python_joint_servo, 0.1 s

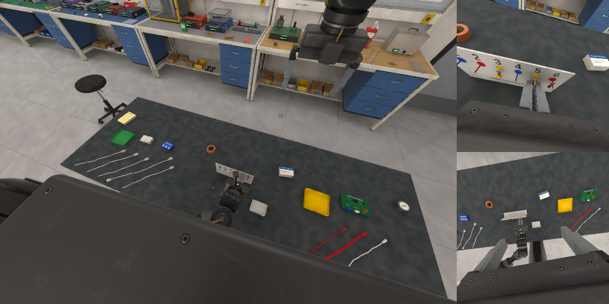R joints 148 -2 -144 93 -30 55 -172, 521 -80 573, 0 0 -100, 0 -100 0, 110. L joints 4 7 -65 92 55 -44 7, 447 47 62, 76 -6 -64, -9 -100 0, 5. Torso joints 923. Camera 118 20 806, 53 16 -83, 28 -96 0
right.servo_j([2.585, -0.043, -2.514, 1.626, -0.517, 0.965, -3.011])
right.gripper.move(0.110)
left.servo_j([0.073, 0.129, -1.136, 1.614, 0.959, -0.775, 0.130])
left.gripper.move(0.005)
torso.move(0.923)

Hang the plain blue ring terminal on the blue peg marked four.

left.servo_j([0.073, 0.129, -1.136, 1.614, 0.958, -0.775, 0.131])
left.gripper.move(0.002)
